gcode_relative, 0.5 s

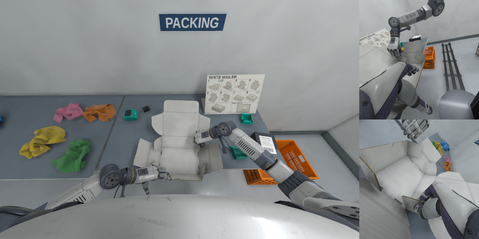R 445 -122 878, 13 1 -99, -3 100 0, 0, tips 15 40 123, 17 52 125, 4 51 124, -12 50 121, -27 50 110. L 219 100 918, -23 -31 -92, -50 85 -16, 96, tips 15 12 123, 21 -106 124, 4 -106 125, -13 -107 122, -28 -105 102. Base. Head 0 53. Camera 123 0 1557, 60 0 -80, 0 -100 0

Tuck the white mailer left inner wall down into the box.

T2 G91 G1 X-27.5 Y47.4 Z-11.2 A-9.6 B11.2 C12.5 S95.9
